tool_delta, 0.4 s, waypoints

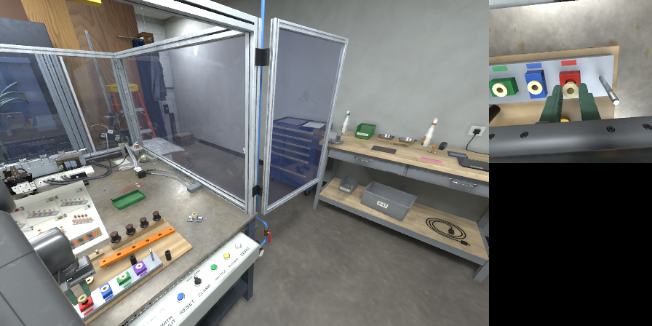R -518 629 352, 0 100 0, -67 1 -74, 22. Base. Camera 707, 0 42 91, 100 0 0

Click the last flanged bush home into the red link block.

R500500514499499500490 B500500500
